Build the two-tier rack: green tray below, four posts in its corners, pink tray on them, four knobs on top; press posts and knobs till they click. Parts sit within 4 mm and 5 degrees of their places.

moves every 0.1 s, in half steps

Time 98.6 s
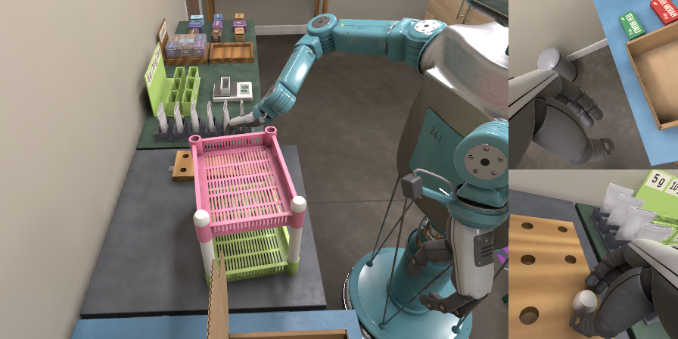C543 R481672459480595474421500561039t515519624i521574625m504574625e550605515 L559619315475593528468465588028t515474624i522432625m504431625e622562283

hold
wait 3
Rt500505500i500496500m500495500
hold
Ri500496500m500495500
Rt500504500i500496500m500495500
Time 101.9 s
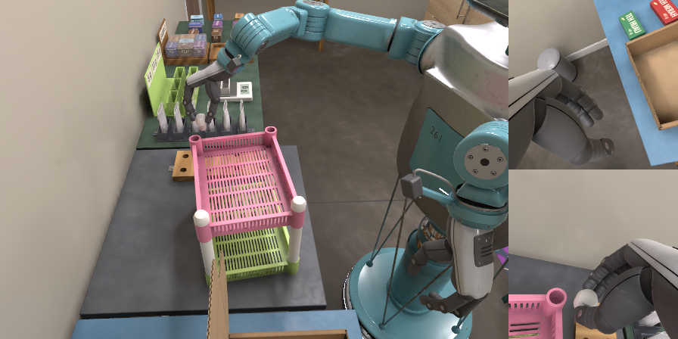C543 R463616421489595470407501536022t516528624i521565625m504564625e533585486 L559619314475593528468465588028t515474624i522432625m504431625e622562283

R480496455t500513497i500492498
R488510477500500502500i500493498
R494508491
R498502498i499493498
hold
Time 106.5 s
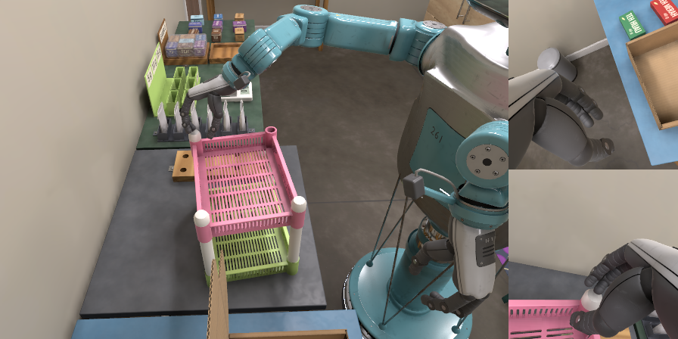C543 R465618411482594470407493536036t516521625i522573625m505571623e532586480 L560619314475593528469465588028t515474624i522432625m504431625e622562283

Rm498505506
R500524498t500499500i500501500m498506506
R500500498m498507505e501490496
R500480500e501478494
R499464504m498506503
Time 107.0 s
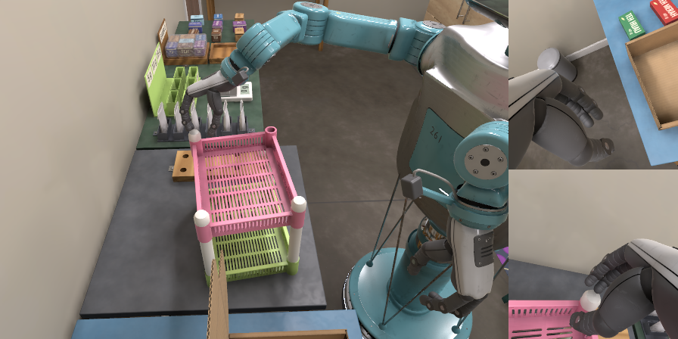C543 R466616410484594471407495536039t515520625i522573625m503577628e532584479 L559619314475593528468465588028t515474624i522432625m504431625e622562283

R504462519m500500499
R515476546498502500500m501496497
R521510569500506498500
R523544578500508498500
R526570576501510496500
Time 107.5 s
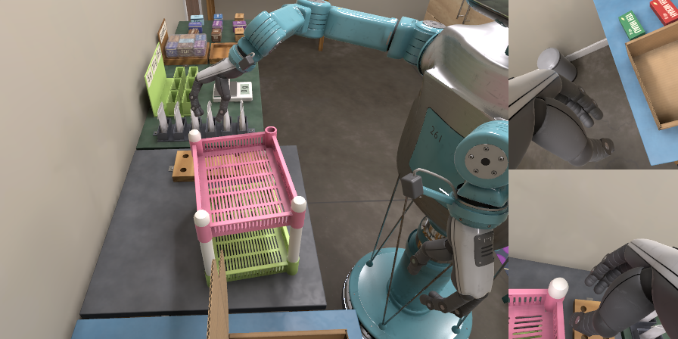C543 R470616425484594471408497540039t516520625i522574625m504574626e535584491 L559619315475593528469465588028t515474624i522432625m504431625e622562283

R529578573501512496500
R533580570501514496500e528528563
R538582567502514498500
R543582561503514496500
R548580556501514496500
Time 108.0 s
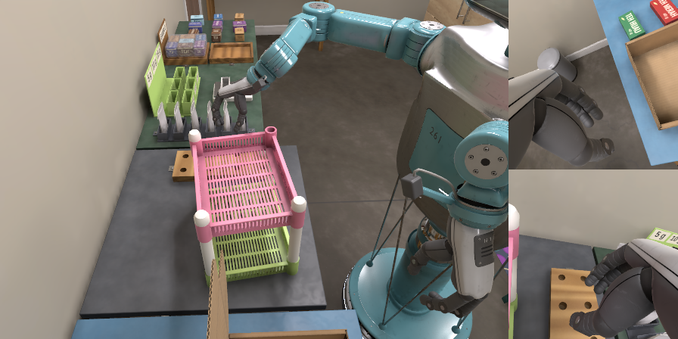C543 R480637442483595474414499551039t516520625i522574625m504574626e542593506 L559619314475593528468465588028t515474624i522432625m504431625e622562283

R551580553501514496500
R555580550501514496500
R558582546500512498500
R561582544500510498500e532520533
R557582542500508498500e531518529
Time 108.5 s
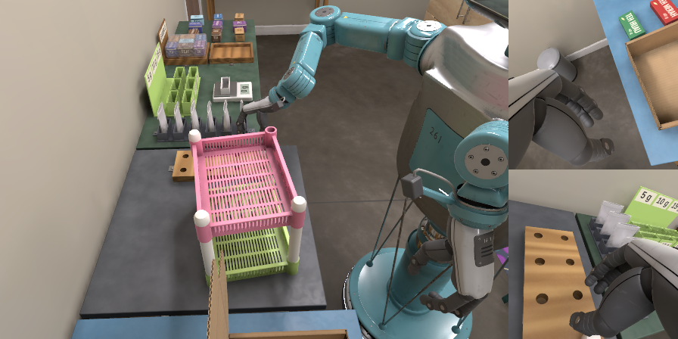C543 R494658455482595476420500560039t516520625i522574625m504574626e551600517 L559619315475593528468465588028t515474624i522432625m504431625e622562283

R550580536e528518524
R537570528
R523556517
R511536506
hold
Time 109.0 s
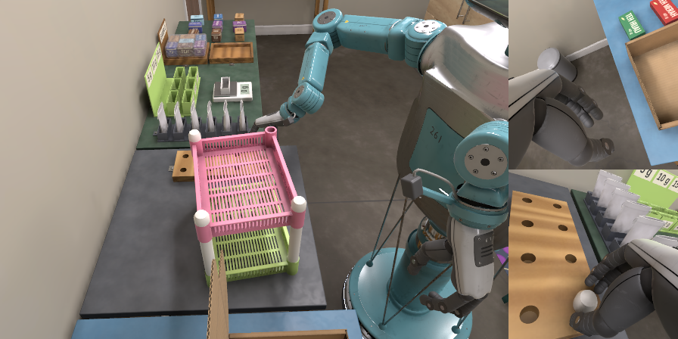C543 R502673460482595476421500561039t516520625i522574625m504574626e555604521 L559619314475593528468465588028t515474624i522432625m504431625e622562283

R500504500
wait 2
Rt500503500i499497500m500496500
Rt500505500i499495500m500494500
Ri500495500
Rt499505500i500495500m500494500
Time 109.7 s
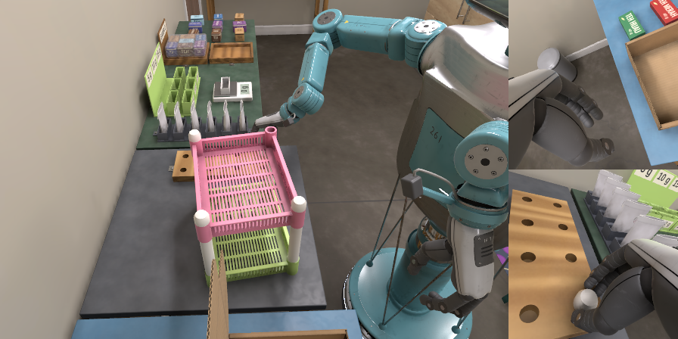C543 R501673460482596476421500561029t516524625i521569625m504569626e555604520 L559619315475593528468465588028t515474624i522432625m504431625e622562283

Rt499505500i500495500m500494500
Rt500505500i500495500m500494500
Rt500500499i500494500m500497500
R500500500t501507498i500496499m501498499
Rt501515496i500493498m501496498
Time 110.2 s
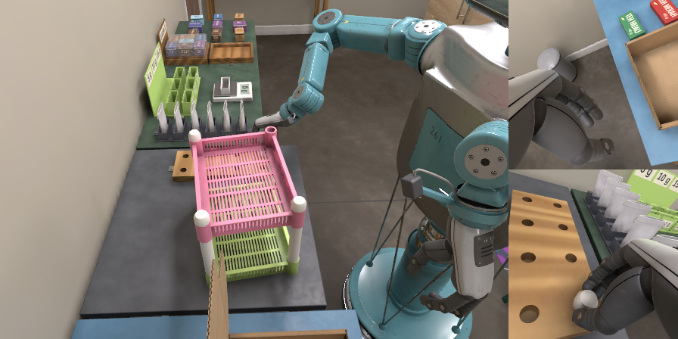C543 R501673460482596476421500561023t515526624i521565626m504564626e555604520 L559619314475593528468465588028t515474624i522432625m504431625e622562283

Rt502521494i499490496m501495497
R500496500m500494497
R500482500i499488496m500493497
R500462500t501518495
R503438494
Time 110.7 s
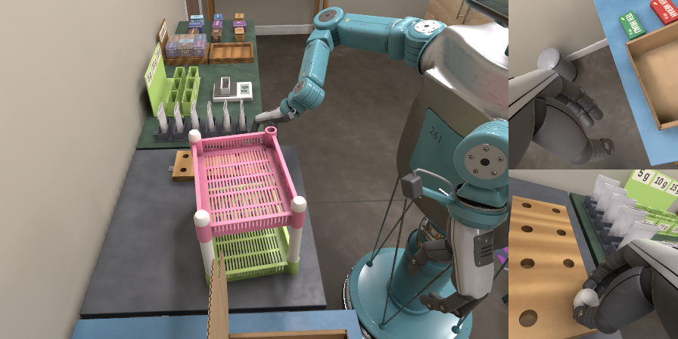C543 R501669460482596476421500561021t516528624i521565625m504564625e556603521 L559619314475593528468465588028t515474624i522432625m504431625e622562283

R509420485500498500500
R518412471500492500500
R528410461500488500500e491470494
R532412453500484500500
R532412449500480498500
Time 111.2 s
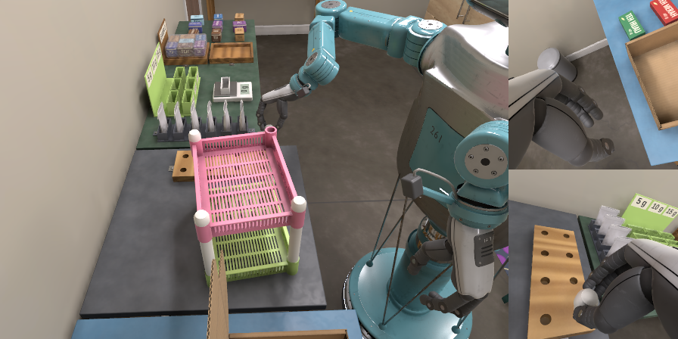C543 R508645451484595475415500553021t516528624i521565625m504564625e555596521 L559619314475593528468465588028t515474624i522432625m504431625e622562283

R527414446500478498500
R519414445500478500500
R508414440500478500500
R497412440500480500500e467458461
R488414438500480500500e466454453
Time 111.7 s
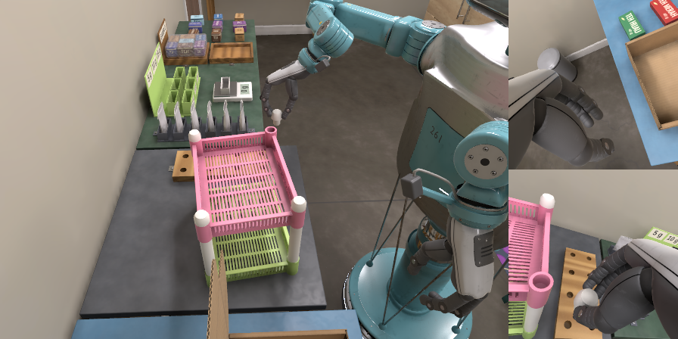C543 R511622436489596473407500536021t516528624i521565625m504564625e548588513 L559619315475593528468465588028t515474624i522432625m504431625e622562283

R482420437500484500500
R477444439500490500500
R479474443500494500500
R485508462
R495528485
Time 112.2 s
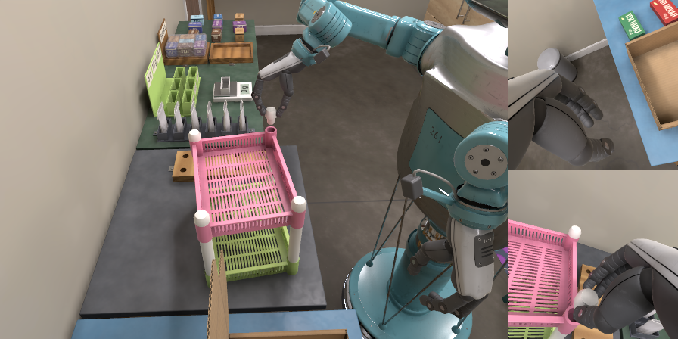C543 R507613423492596473404500529021t516528624i521565625m504564625e540582501 L559619314475593528468465588028t515474624i522432625m504431625e622562283

R500524498
hold
hold
hold
R500504502
R500510502
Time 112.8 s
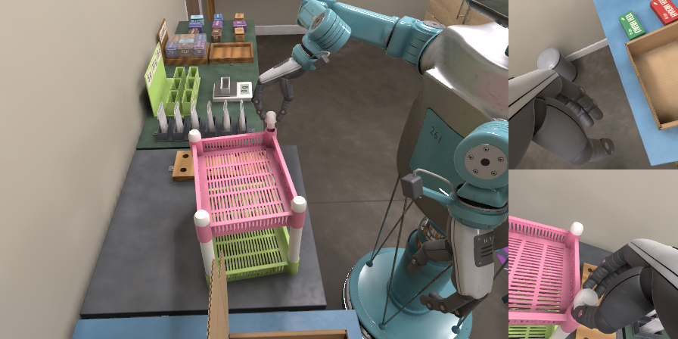C543 R507616423492596472404500529021t516528624i521565625m504564625e540584501 L559619314475593528468465588028t515474624i522432625m504431625e622562283

R500514502
R500514500
R500514500
R500516500
R500512500
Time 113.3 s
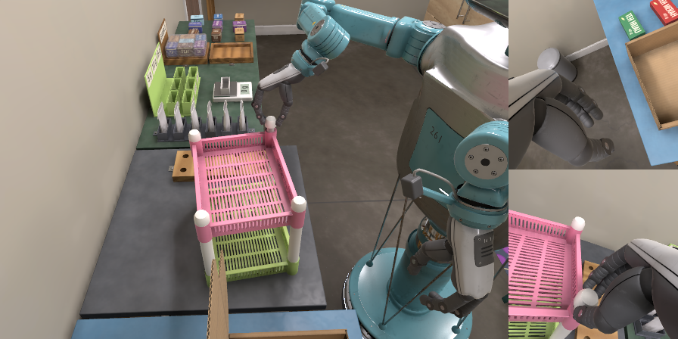C543 R506620423491596472404500529021t516528624i521565625m504564625e540586501 L559619314475593528468465588028t515474624i522432625m504431625e622562283

hold
hold
hold
R500508500
R500516500t500514496i500491497m500495498
R500514500t500505499i500497499m500498499
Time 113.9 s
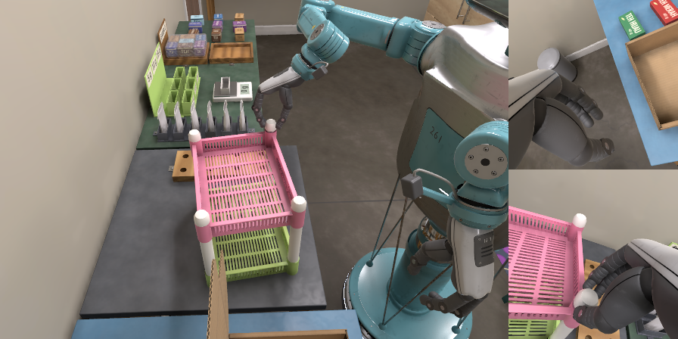C543 R506622423491596472404500529021t515528624i521565625m504565625e539587502 L559619314475593528468465588028t515474624i522432625m504431625e622562283

Rt500499500i500501500m500501500
Rt500499500i500501500
Rt500498500i500502500m500502500
Rt500498500i500502500m500503500
Rt500494500i500506500m500507500
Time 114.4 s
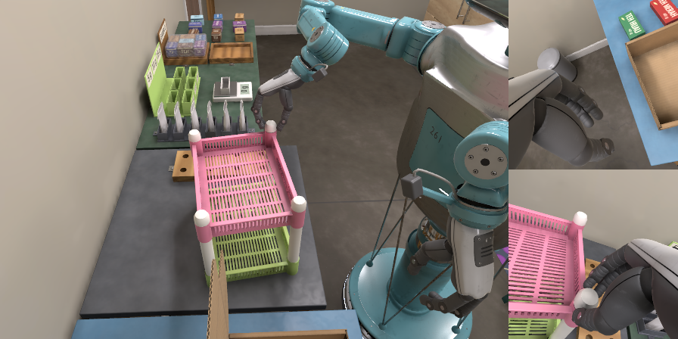C543 R507623423492596472404500529027t515525624i521567625m504567625e539587502 L559619314475593528468465588028t515474624i522432625m504431625e622562283

hold
Rt500496500
Rt500499500
R500496500
R500484500
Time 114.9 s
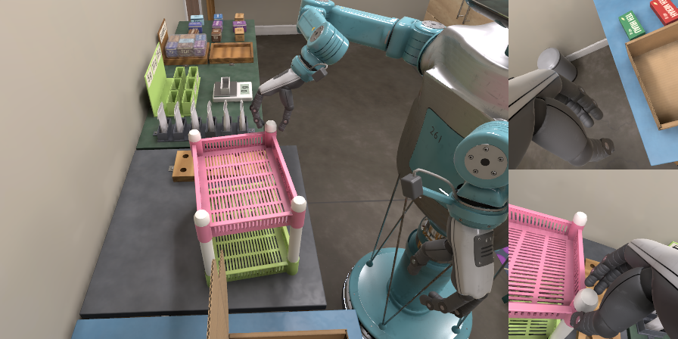C543 R507623423492596472404500529037t515521624i521573625m504573625e539587502 L559619314475593528468465588028t515474624i522432625m504431625e622562283

R502472498e501478496
R510468492e498478491
R519470485e494482487
R524482480e492486480
R524494480
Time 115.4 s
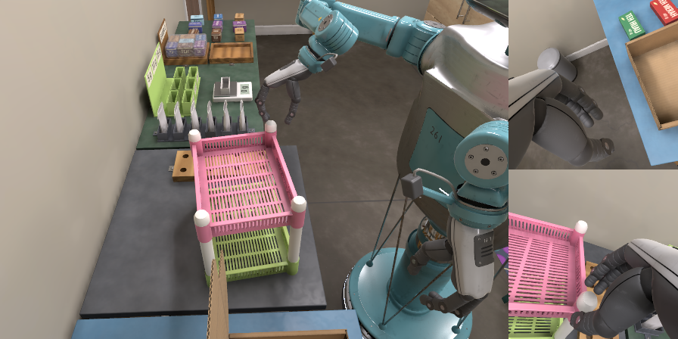C543 R510616420492596472404500529037t515521624i521573625m504573625e539583499 L559619314475593528468465588028t515474624i522432625m504431625e622562283

R516506489
R507512495
R500516500
R500522500
R500526500
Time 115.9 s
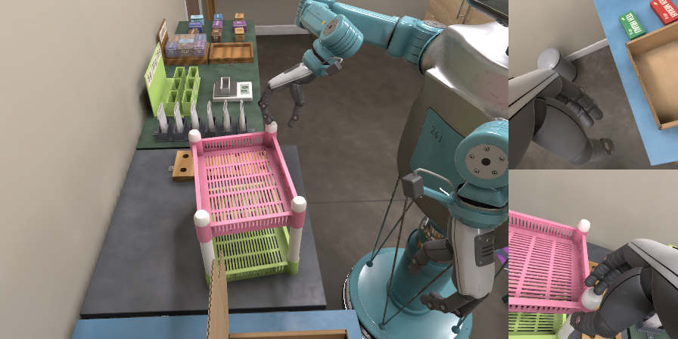C543 R512617419490595472404498529036t515521624i521573625m504571623e538583497 L559619315475593528469465588028t515474624i522432625m504431625e622562283

R500530500
R502532500m500503503
R504532499m500504504
R504532499m499505506
R502532498m499506506
Rm498506507
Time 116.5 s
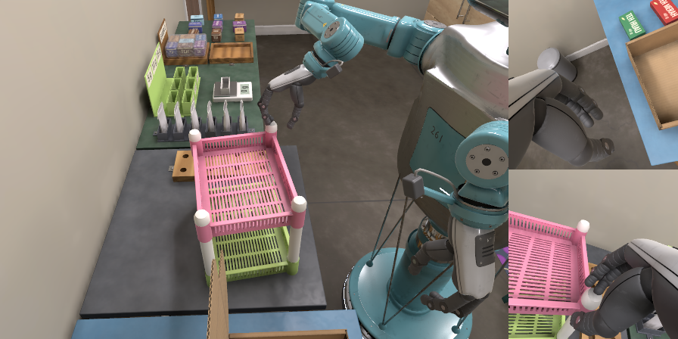C543 R511618419488595473404496529035t515521624i521573625m505570622e538584497 L560619315475593528469465588028t515474624i522432625m504431625e622562283

Rm498507507
Rm498508508
R504522499t500499500i500501500m498511507
R504500499m498512507
R500482498t500494500i500506500m498517505
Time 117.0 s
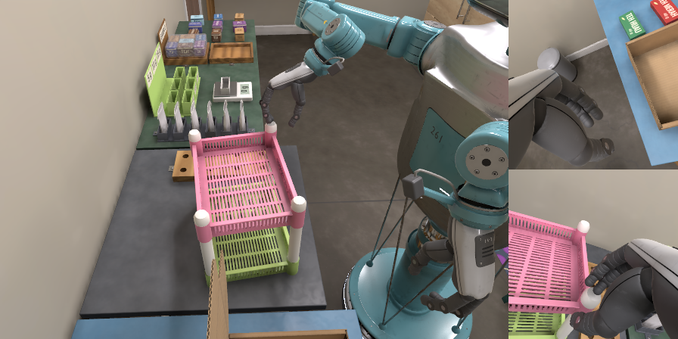C543 R512616419490596473404498529039t515520624i521574625m504575628e538583497 L559619314475593528468465588028t515474624i522432625m504431625e622562283

R498468500t500489500i500511500m498523502
R500446500m500514498
R504426501m501501497
R515420505m502493497e513448498 Le500500500
R533426510m501493498e523432507
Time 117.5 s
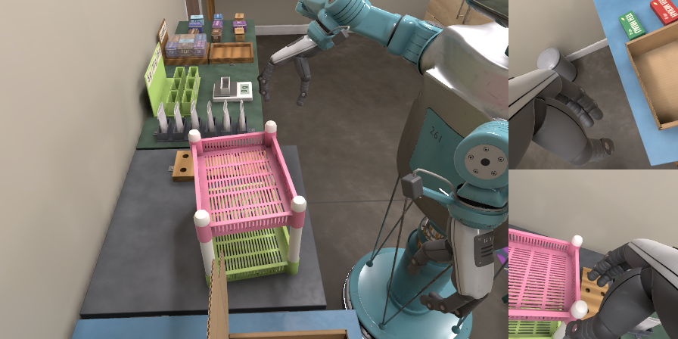C543 R513602419492596472404500529061t515510624i522584625m503588627e539575496 L559619314475593528468465588028t515474624i522432625m504431625e622562283

R542442514e528436514
R542464512e524454513
R529484508
R513494505
hold
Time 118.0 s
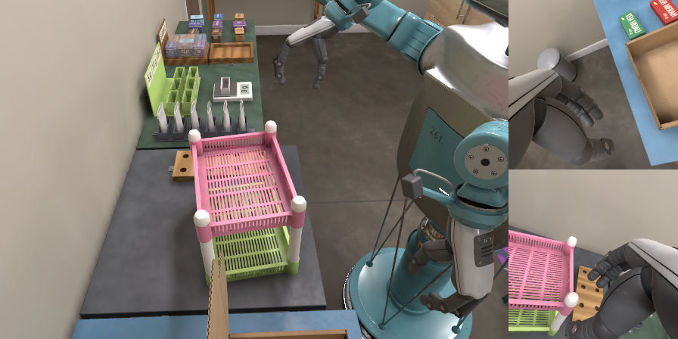C543 R521594422491596472404500529060t515509624i522584625m504585626e543565499 L559619314475593528468465588028t515474624i522432625m504431625e622562283

R500500500
hold
hold
hold
hold
